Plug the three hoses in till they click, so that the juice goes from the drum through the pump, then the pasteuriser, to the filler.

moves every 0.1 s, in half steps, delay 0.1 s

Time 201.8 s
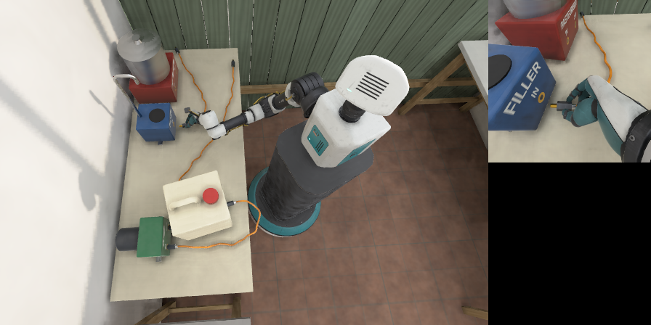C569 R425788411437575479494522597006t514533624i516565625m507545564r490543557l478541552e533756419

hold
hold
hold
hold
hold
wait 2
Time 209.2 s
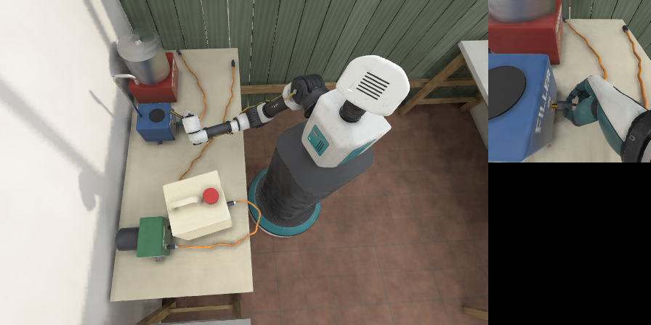C569 R416786411445583497522518596005t513536623i516565625m507545563r490543556l478542551e516754402

R493490497499500494500t507523491
R493492497500502497500
R491496495
R492496494500502500500
hold
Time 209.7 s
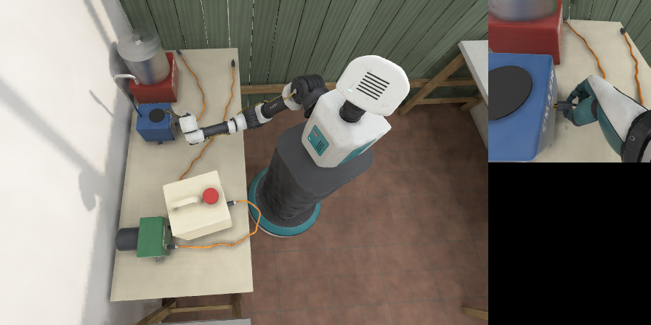C569 R415786411448585497524517596005t513535623i515565625m507545563r490543556l478542551e513752400

hold
hold
hold
R494496495502504501500t508530486i506468486
R489496491502508501500t509532484i507466484
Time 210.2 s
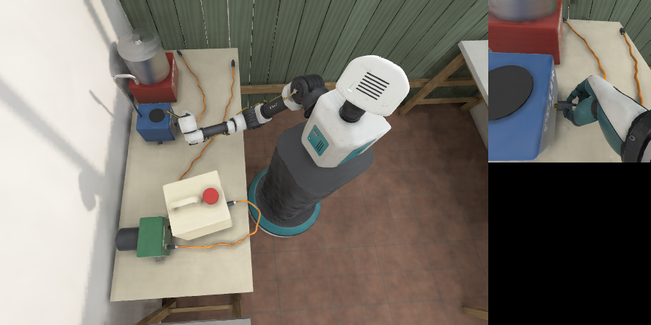C569 R415786411448585498524517595005t513536623i515565625m507545563r490543556l478542551e512752399

R486494492499510502500t509533484i507465484
R485494493499508502500i507465483
hold
R488496496499502502500
hold
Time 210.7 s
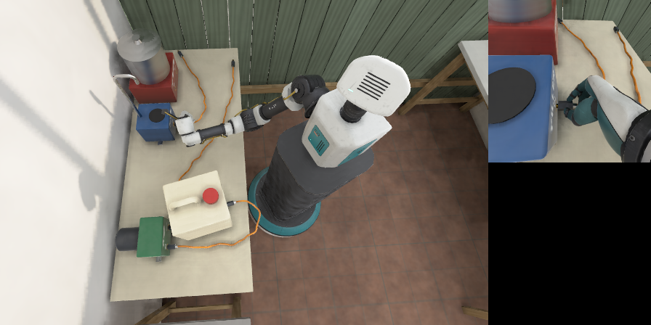C569 R414785410448586502531517594003t512537623i515566625m507545563r490543556l478542551e509750396

hold
R485496496500502503500
R481496495500506503500
R479496494500506503500
R478496492500506503500t513531485
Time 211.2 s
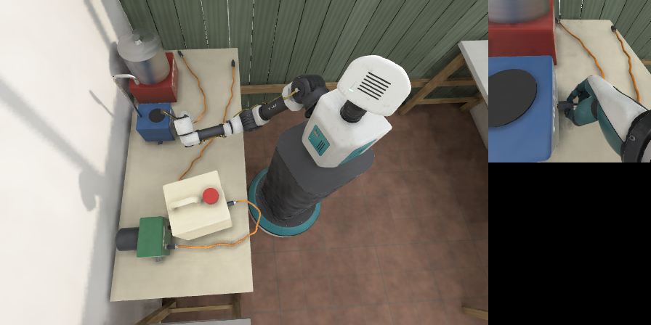C569 R413785410449586504534517592003t510538623i515566625m507545563r490543556l478542551e508749395

R478496492500506503500t509531484
R479498494499506502500
R482496493
hold
R488498493500500503500t512528486
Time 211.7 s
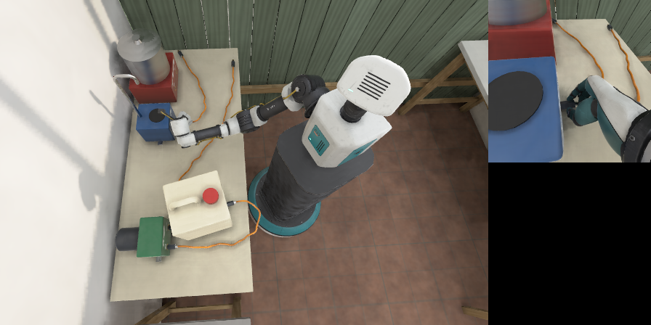C569 R411785410449586506539517591001t507540621i515567625m507545563r490543556l478542551e505747392

hold
hold
R494498498499492502500
R500500500499488502500t513528487
R504500501499488502500
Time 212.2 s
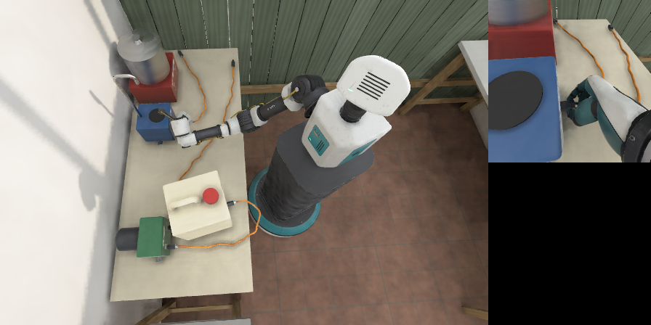C569 R412785410449586505537517591001t507540621i515567625m507545563r490543556l478542551e505747392

R506498499
R504498498502496501500
Rt511531484
R503498497500498500500
hold
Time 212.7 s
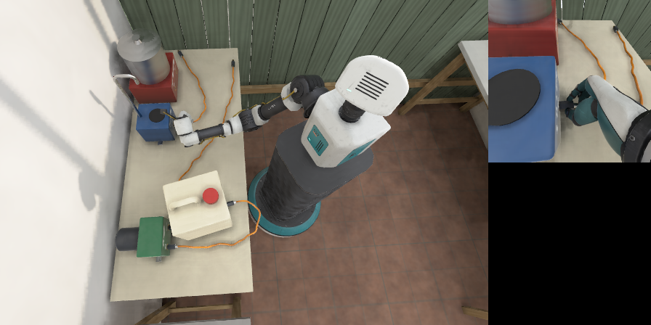C569 R412785410448585503532517593002t510538622i516566625m507545563r490543556l478542551e508750395

hold
R504498498500498500500
R506498499
R506498499500498500500
hold
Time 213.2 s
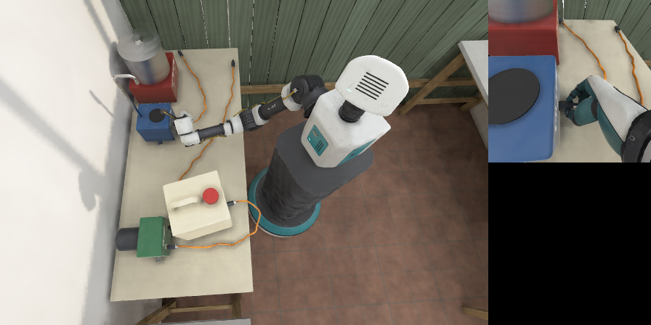C569 R412785410448585502531517594003t510538623i516565625m507545563r490543556l478542551e509750396

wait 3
R504498498500500500500t505517494i503481494
Rt499500500i500499500
Rt500498500i500502500
Rt500496500i499504500
Rt501489500i499506499m500499503r500499502l500499501
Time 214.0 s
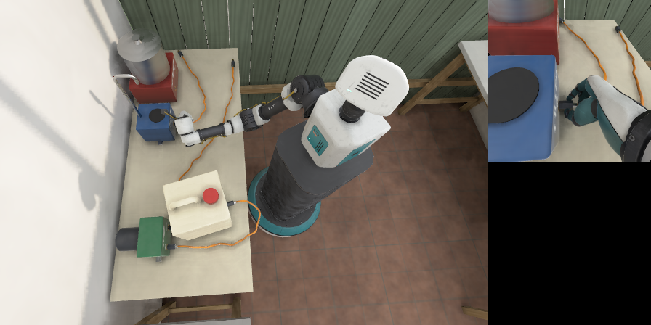C569 R413785410448585501530517594006t510536623i516568626m507545563r490543556l478542551e509750396

Rt503487501i499507500m500499506r500497503l501498505
Rt503491501i499504500r500498506l500498503
Rt503496501i500498500m500500506r500499504l501498506
Ri500496500m500500505
Rm500499505r500500502l501499504
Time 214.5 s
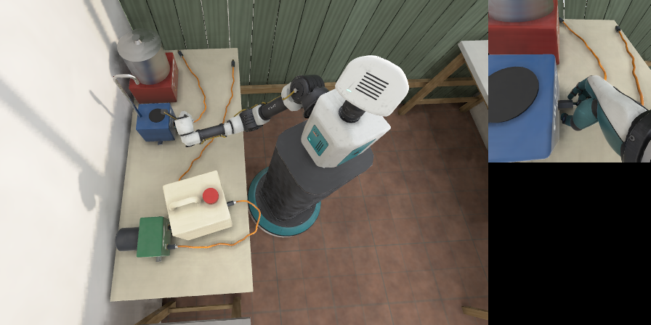C569 R413786410448585501530517594020t514523624i515573625m507544570r490540561l479539556e509750396

Rr500500502l500500502
Rr500500502
Rr500500502l500500501
Rr500500502
Rr500500502
R510482500t501498500i500501500
R524458502
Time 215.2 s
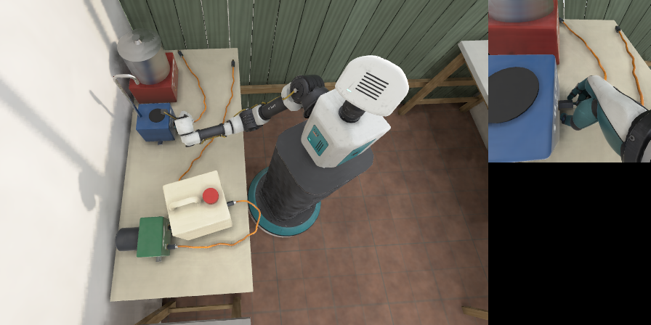C569 R413785410448585501530517594019t514523624i515571625m507543574r490540566l479539560e509750396

R536444506500492497500t501497500i500502500
R541448513498480490500t500498500
R541464520495466483500
R534484522495458481500
R528498523496454479500
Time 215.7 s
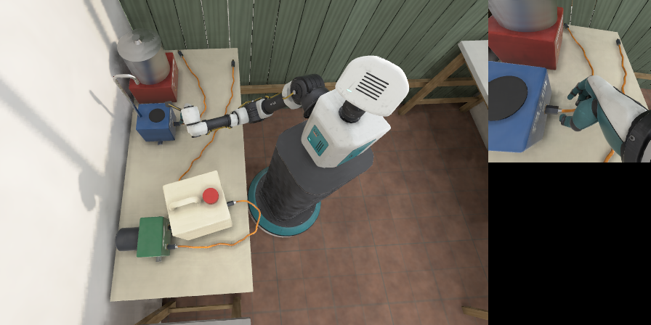C569 R422775413456589491515517597023t515520624i515573625m507543574r490540566l479539560e514751408

R527502521499452479500
R525502520500452477500
R525502520503452477500
R525502520505452478500
R525502520506452479500
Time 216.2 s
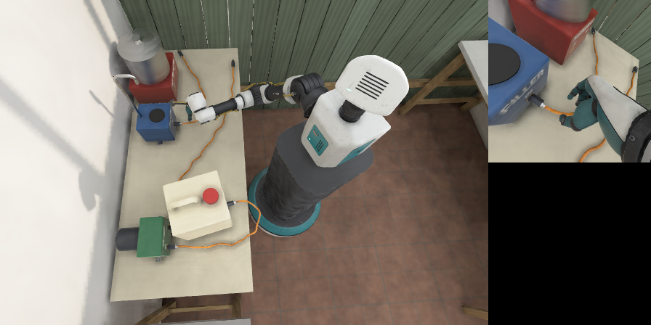C569 R430777418482596478475518595023t515520624i515573625m507543574r490540566l479539560e520746428

R522500518505458481500
R517500514505466484500
R512500507505478491500
R506498502503490497500
hold
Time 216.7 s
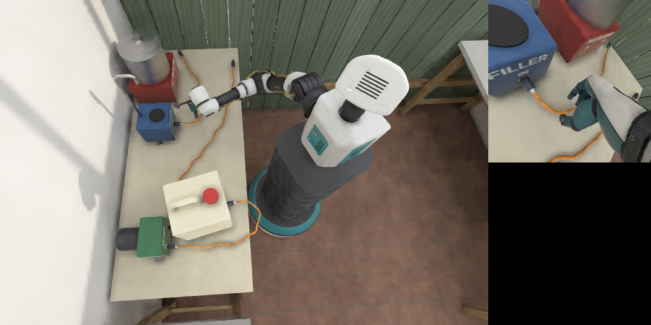C569 R435778422502598480450519584023t515520624i515573625m507543574r490540566l479539560e522737441

hold
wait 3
R500498497
hold
hold
hold
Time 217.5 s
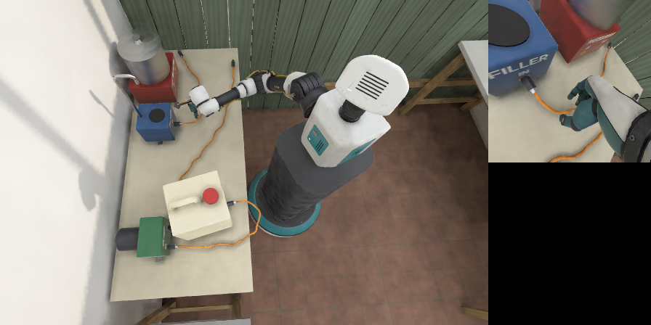C569 R435778422502598480450519584023t515520624i515573625m507543574r490540566l479539560e522737441

B500499500
B498497500
B496493500
B494489500
B492485500
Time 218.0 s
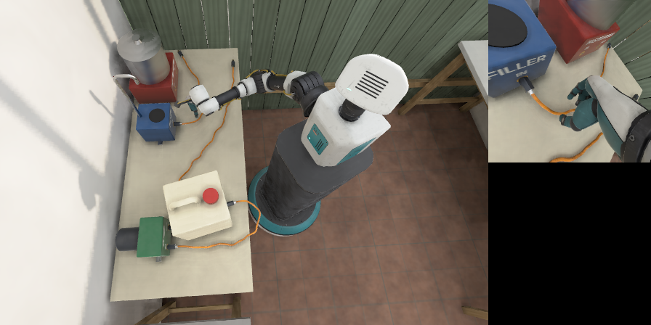C569 R435778424502598480450518584023t515520624i515573625m507543574r490540566l479539560e522737443

B489482500
B488479500
B486476500
B485473500
B483471500
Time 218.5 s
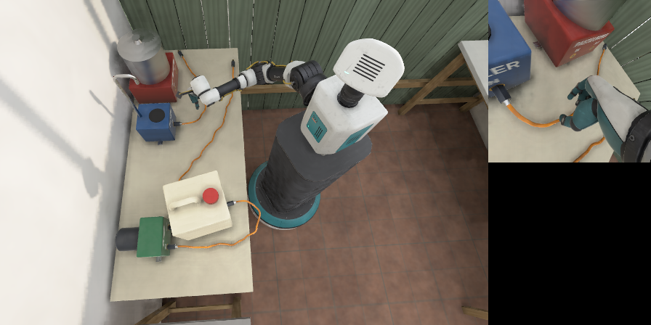C569 R435778438502598480450518584023t515520624i515573625m507543574r490540566l479539560e523737455

B482469500
B481466500
B480465500
B479464500
B479463500
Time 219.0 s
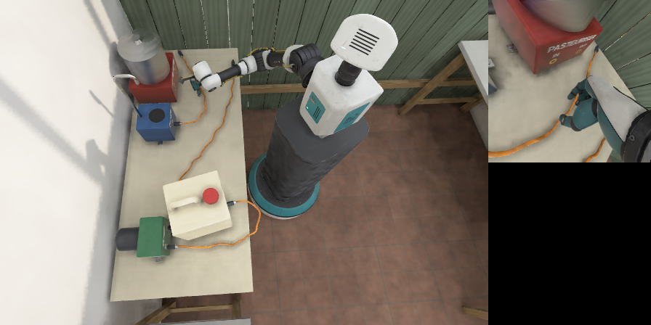C569 R436778459502598480450519584023t515520624i515573625m507543574r490540566l479539560e523737475

B478462500
B478462500
B478462500
B479462500
B479463500
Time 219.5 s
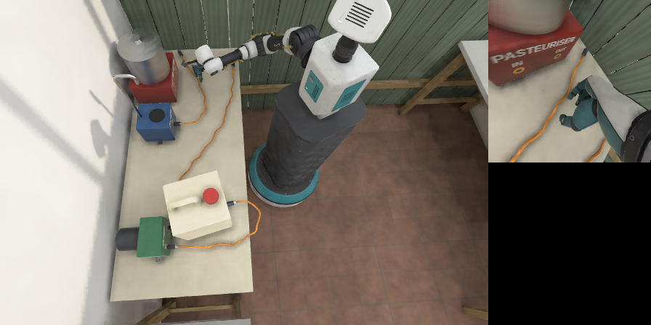C569 R437778483502598480450519584023t515520624i515573625m507543574r490540566l479539560e524737499

B480465500
B481467500
B482468500
B483471500
B485474500
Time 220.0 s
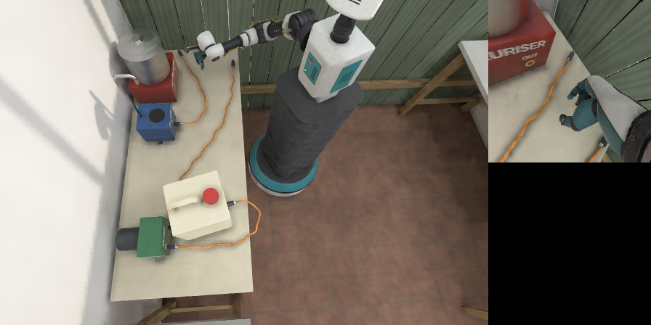C569 R438778504502598480450518584023t515520624i515573625m507543574r490540566l479539560e525737521

B487476500
B488479500
B490483500
B492486500
B494490499
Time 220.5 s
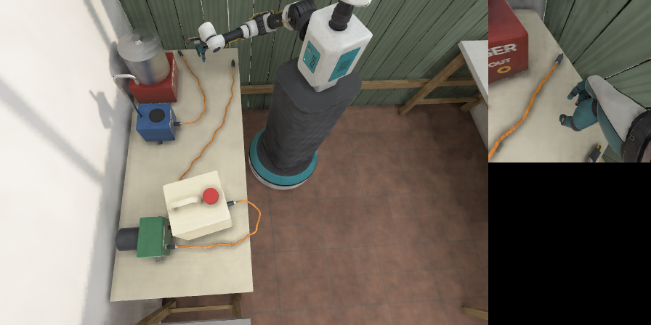C569 R438778518502598479450519584023t515520624i515573625m507543574r490540566l479539560e526737535

B496494500
hold
hold
hold
hold
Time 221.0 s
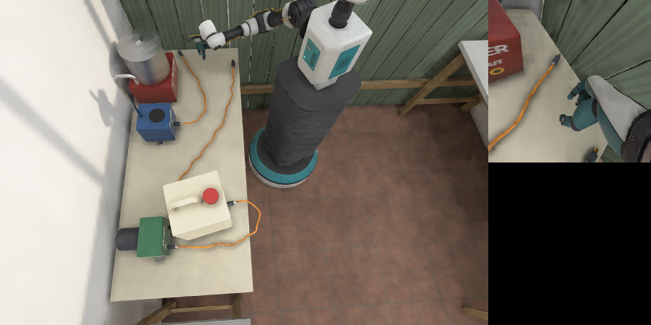C569 R438778520502598480450518584023t515520624i515573625m507543574r490540566l479539560e526737539

hold
hold
hold
hold
R490498502504486495500
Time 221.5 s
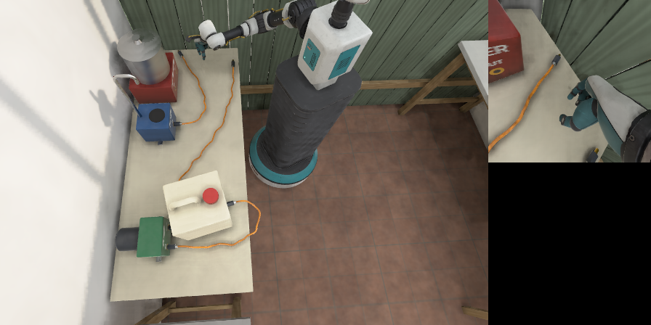C569 R438778520502598479450519584023t515520624i515573625m507543574r490540566l479539560e526737539

R479500507506472489500
R473502509510464485500
R470502509513460484500
R470502509513458487500
R470502509514460488500
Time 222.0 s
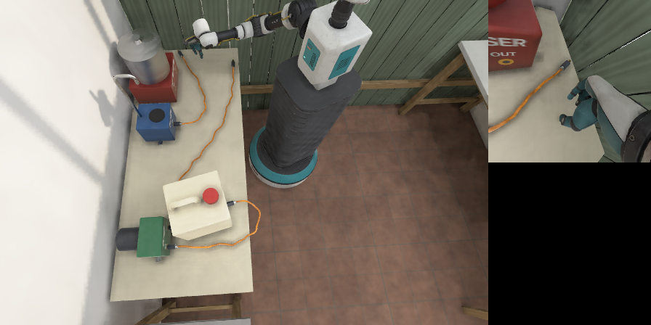C569 R432779523517598490430520568023t515520624i515573625m507543574r490540566l479539560e521739533

R471502510516460490500
R473502509518458491500
R473502509518458491500
R473502509518458491500
R474502510518458494500
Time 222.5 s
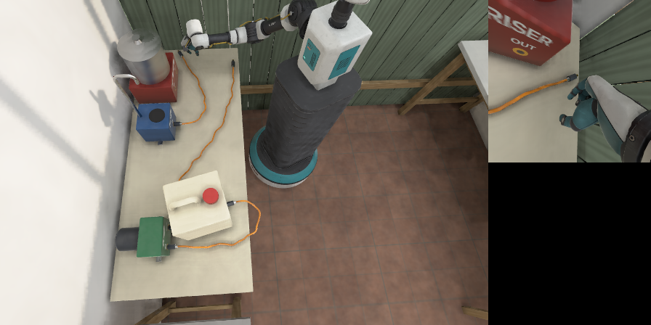C569 R425780527527596512411520540023t515520624i515573625m507543574r490540566l479539560e514741523

R474502510519460495500
R475502508518460497500
R475502508520458498500
R476502511520458498500
R477504510518458499500
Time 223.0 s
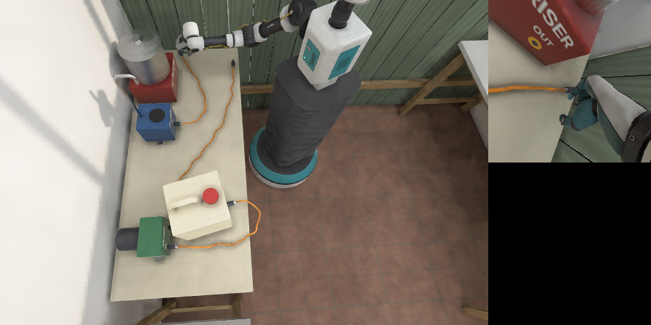C569 R417782530522590538402520508023t515520624i515573625m507543574r490540566l479539560e510741517

R477502510519458502500
R478504511520458503500
R478502511519460505500
R478502511517458504500
R479502514519458505500
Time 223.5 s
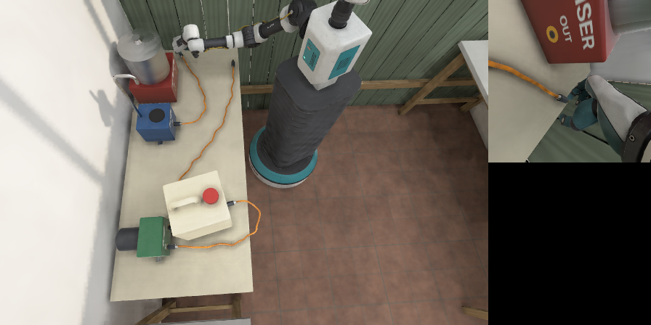C569 R409783534502582558406520474023t515520624i515573625m507543574r490540566l479539560e510741516

R480504512518460507500
R484502510514466508500
R488500508509474508500
R495498503505484504500
R500496500502494501500
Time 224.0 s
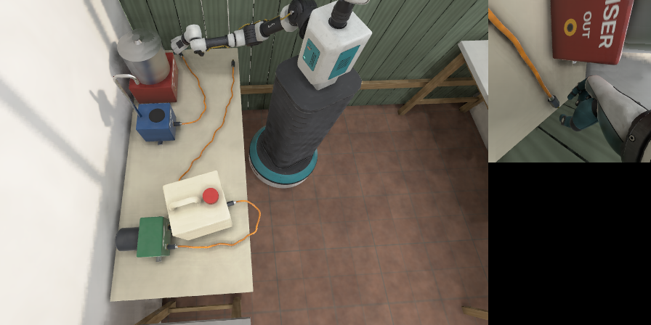C569 R403785537479573565416521449023t515520624i515573625m507543574r490540566l479539560e512741520

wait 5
R504496498
hold
hold
R503496500
hold
R503500500
R500516500
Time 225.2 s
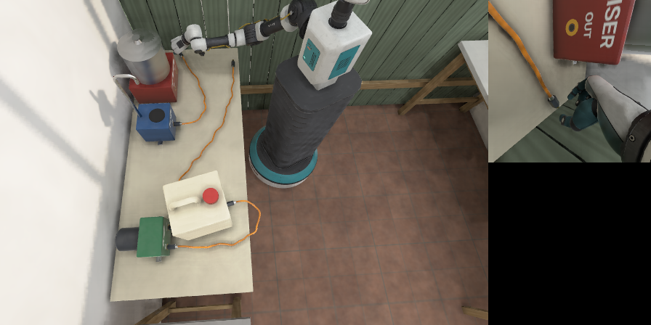C569 R403785538478573565417521448023t515520624i515573625m507543574r490540566l479539560e512741521

R499534502500498500500
R500542500
R503540500
R504532498
R503518500
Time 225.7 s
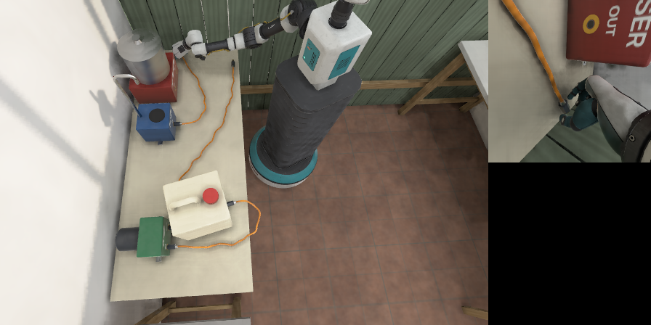C569 R403795538477573564418521447023t515520624i515573625m507543574r490540566l479539560e511743517

R503508497
R504506498501500498500i500501500
hold
Rt500505500i500497500
hold
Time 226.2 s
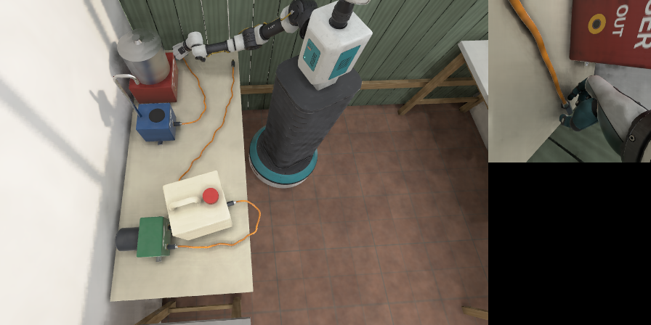C569 R402796538477572565418520447022t515520624i515571625m507543574r490540566l479539560e511743515

Rt500505500i501497501
Rt500504500i501496500
Rt500504500i501496500
Rt500504500i501495500
Rt500504500
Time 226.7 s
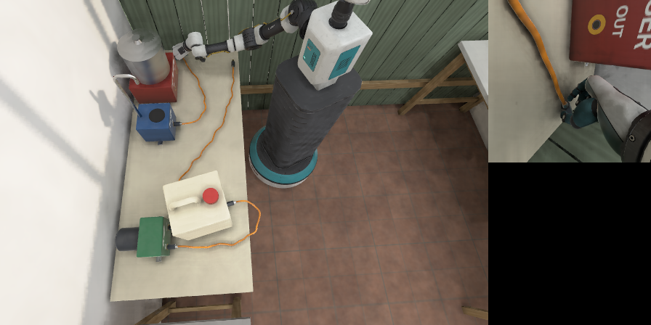C569 R402796537476572565418520447013t515528624i515569625m507543574r490540566l479539560e511743515

Rt500504500i501495500
Rt500504500i501494500
Rt500504500i501494500
Rt500504500i501494500
Rt500503499i501494498
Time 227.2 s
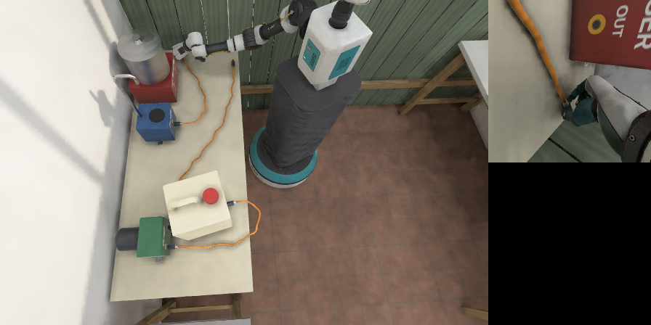C569 R402796537476572565418520447007t515532625i515564626m507543574r490540566l479539560e511743515

Rt501509497i502489496m500500498r500500498l500501498
Rt501515495i503484494m500500497r500500497l501500497
Rt501516495l501500497
Rm500500497r500500497l501500497
Rm500500497r500500497
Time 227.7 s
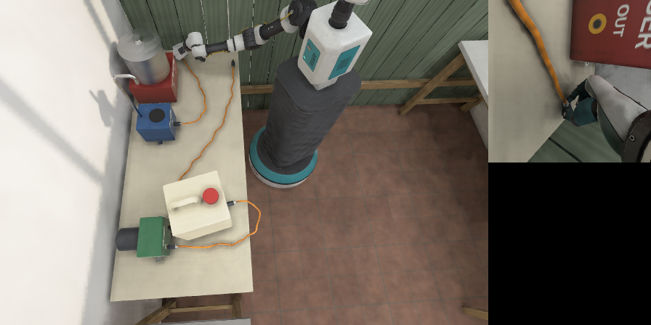C569 R402796538477572565418521447005t515533624i515562625m507543571r490540563l479539557e511743515

Rm500500497l500500498
Rm500500497r500500497l500500498
R507498501
R512478502t502515495m500500497r500501497l500501498
R516456500500498500500
R523442485500488500500t502514496i502487496m500500497l500501498
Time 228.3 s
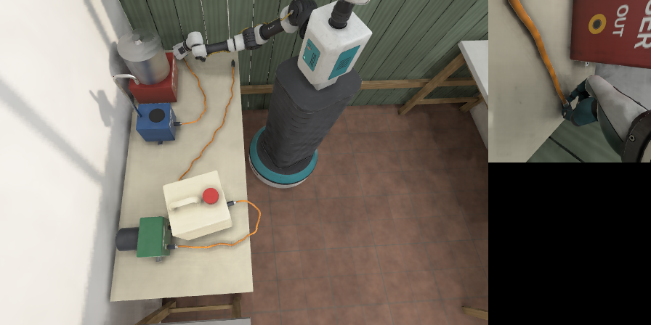C569 R403795538477573565418521447005t515533624i516562625m507544566r491540559l479540553e512743516

R535448466500478500500t501509498i501491498m500501498r499501498
R543466450500468500500t500510497i501490497l500501499
R545484441500460500500t501512496i502488496m500501499r499501499l500501499
R543492437498458499500t501514495i502486495r500502499
R540494437498458499500t501515495i502485495
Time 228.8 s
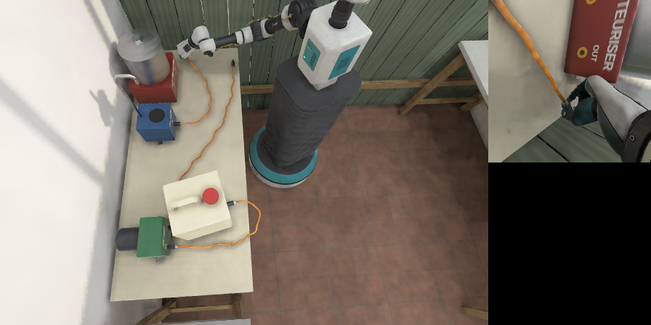C569 R411785528463572558431521430006t516533624i515563625m507545563r490542556l478541551e523743530

R534496438498458499500
R527498437500458500500
R520500439500458500500
R516500441498460499500
R509502443498462499500
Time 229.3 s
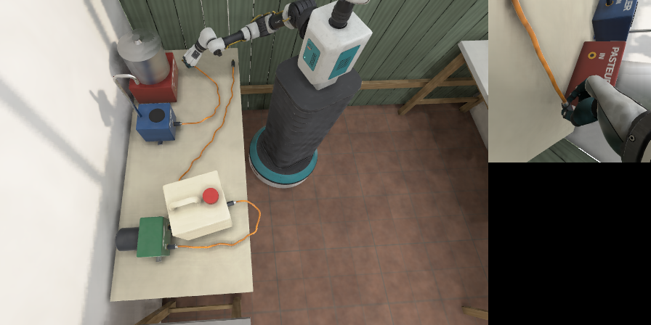C569 R419785511444572540463521410005t516533624i515563625m507545563r490543556l478542551e529741537

R507504444500462497500
R504504447501464498500
R501504447500466500500
R502502453498470499500t501513496i502487496
R502500463498474499500t501511497i502489497
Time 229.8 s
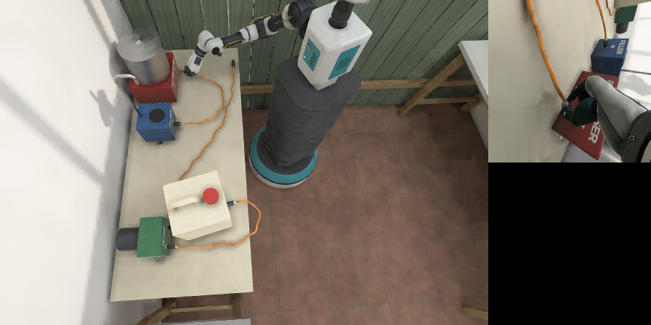C569 R420787496434572520495522403005t516533624i515563625m507545563r490543556l478542551e526743533

R502500478t500506498i501493498
R502498491500496500500r500500501l500500501
Rm499500501
Rr500499501
hold
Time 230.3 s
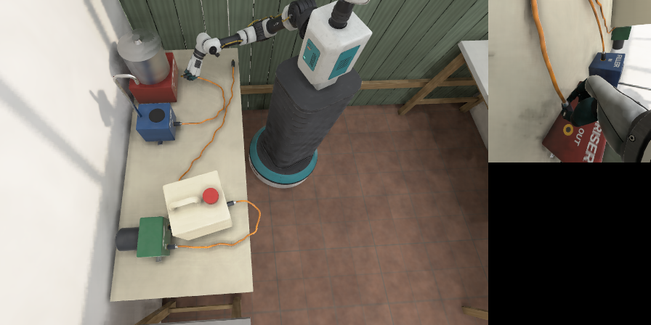C569 R420788491432573511506521402006t516532624i515563625m506545563r490543556l478542551e525744530

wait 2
R493494515500498500500t500511497i501490497l501500500
R483490530t501512496i502489497
R478488537i502488497m500500499r500501499
R479492532l500500499
R482496519t500511497
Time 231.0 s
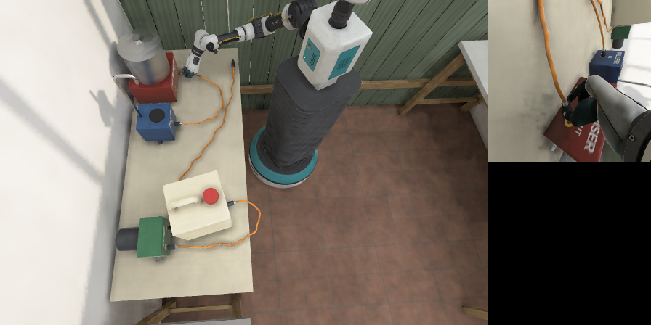C569 R416786496432573511507521403005t517534624i515563625m506545564r490543557l478542552e522740533

R483498505i502487496
R488500496
R491500492
R492500494
R490496497501498498500
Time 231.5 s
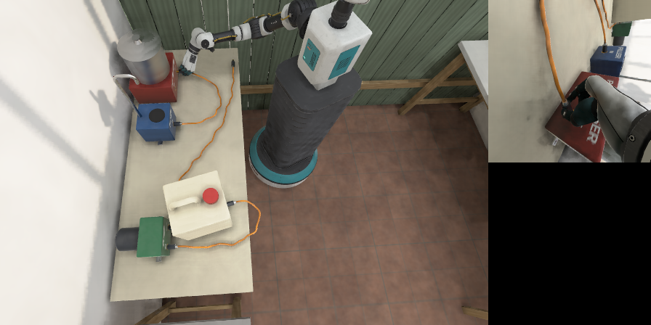C569 R412787498432573511507521403005t517533624i515563626m506545563r490543556l478542551e519740530

R493494499500498497500t499512496i502486496
R494492501500500497500t498515495i502484495
R493492502501502496500t498518494i503481493
R493492502501500496500t499520493i504478492
R493490502501500496500t499522491i504475490
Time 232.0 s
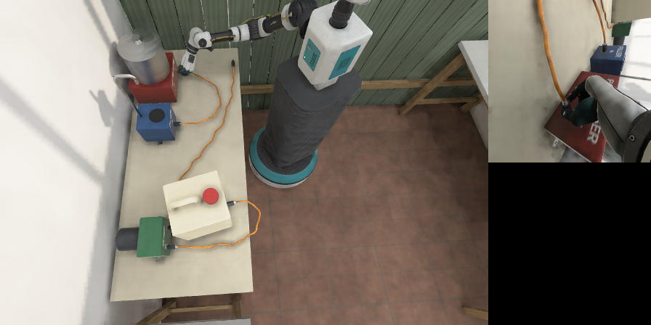C569 R411787498435575510508521403005t517534624i515563626m506545563r490543556l478542551e516740528

R493490502t500524490i504473489
R492492501501498498500
R490494502
R493496499500498500500
hold
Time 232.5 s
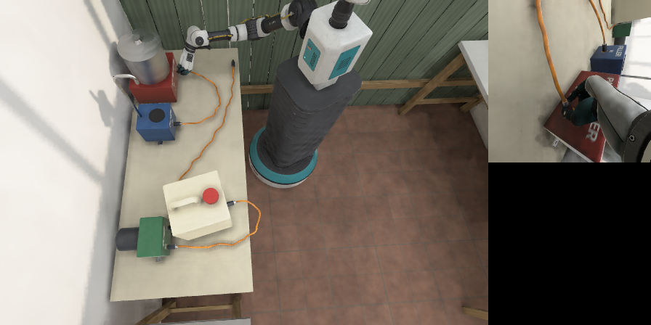C569 R410786499437577510510521403004t517535624i515563625m506545563r490543556l478542551e514739526

R497494500
hold
hold
R492494501500498503500t501531485i507466483
R489492501500494503500t501533484i507464482
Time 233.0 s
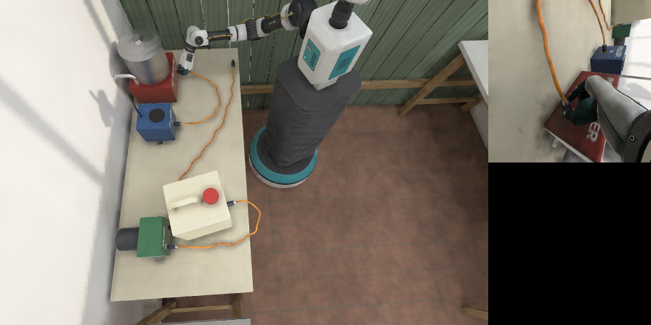C569 R410786499437577509511521403004t517535624i515563625m506545563r490543556l478542551e514739526

R486492502500490503500i507464481
R483492502502490501500
R484494500
hold
R486494499
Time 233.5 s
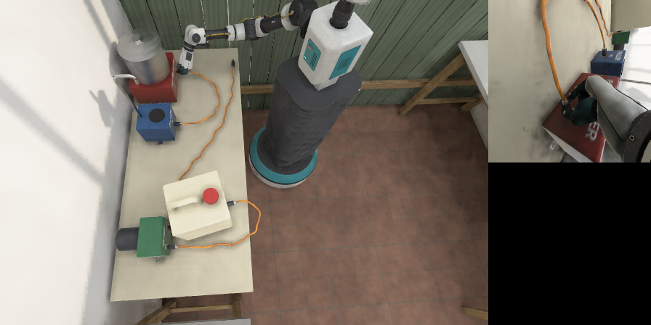C569 R409786499437577505518521404003t518535623i516563626m506545563r490543556l478542551e511737524

hold
Rt501532483
hold
hold
R484494497500498503500
R480492497500494503500
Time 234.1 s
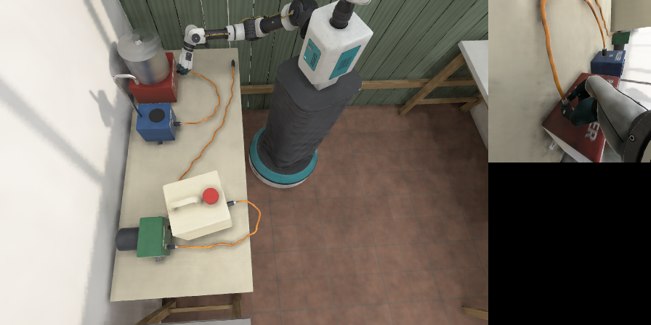C569 R409786499437577505518521404003t519536623i516564626m506545563r490543556l478542551e511737524

R477492497499492504500
R476492498499494504500
R483494499500496503500
hold
hold
